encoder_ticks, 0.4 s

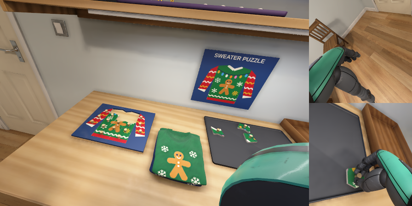R joints -33 20 90 94 42 -71 3, -10 -758 29, 0 1 -100, 24 -97 -1, 5, tips 15 36 124, 24 56 125, 6 57 125, -10 40 65, -21 39 59. L joints -16 36 65 132 54 -99 8, 300 520 166, 1 -1 -100, -91 -41 0, 96, tips 15 12 123, 21 -106 124, 4 -106 125, -13 -107 122, -28 -104 102. Torso joints 226. Base. Head -34 27. Camera 141 -51 495, 66 -50 -56, -55 -83 8
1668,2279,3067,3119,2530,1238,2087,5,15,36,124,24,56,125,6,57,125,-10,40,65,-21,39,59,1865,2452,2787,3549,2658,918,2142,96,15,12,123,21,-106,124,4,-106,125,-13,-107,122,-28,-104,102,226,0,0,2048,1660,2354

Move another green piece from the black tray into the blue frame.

1648,2294,3097,3198,2540,1157,2135,0,15,40,123,24,55,125,6,55,124,-10,41,63,-21,39,57,1865,2452,2786,3548,2658,919,2142,96,15,12,123,21,-106,124,4,-106,125,-13,-107,122,-28,-104,102,226,0,0,2048,1660,2354
